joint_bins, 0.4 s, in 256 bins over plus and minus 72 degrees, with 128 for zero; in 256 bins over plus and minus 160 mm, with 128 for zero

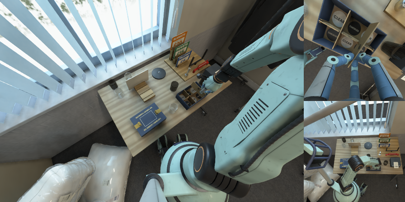R joints 26 16 124 19 30 18, 349 -158 106, 8 6 -100, 50 -87 -1, 0, tips 0 -9 146, 6 4 146, -5 4 146. Torso joints 226. Base. Camera 35 206 690, 42 -3 -91, -7 -100 0

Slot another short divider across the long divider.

127 129 127 123 128 134 6 128 128 128 128 128 128 128 128 128 128 128 128 128
